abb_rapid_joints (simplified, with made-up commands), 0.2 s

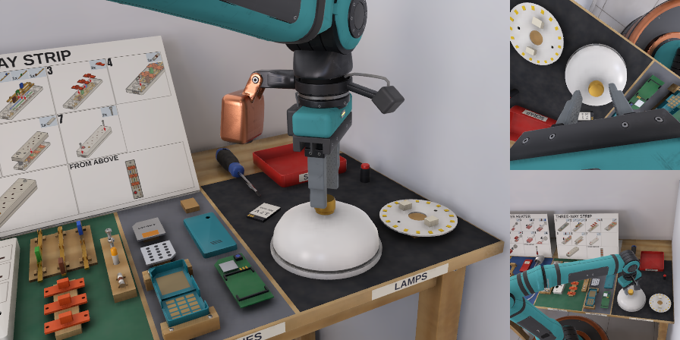R joints -1 -15 122 0 73 -101, 487 11 90, 0 0 -100, -97 -22 0, 50. Camera -18 -269 369, 72 57 -39, 60 -80 -7
MoveAbsJ [-1.5,-15.5,121.8,0.0,73.4,-101.5], v10, fine, tool0;
g_MoveTo 49.7;

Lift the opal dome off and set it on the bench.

MoveAbsJ [-1.5,-15.3,123.4,-0.1,71.7,-101.4], v80, fine, tool0;
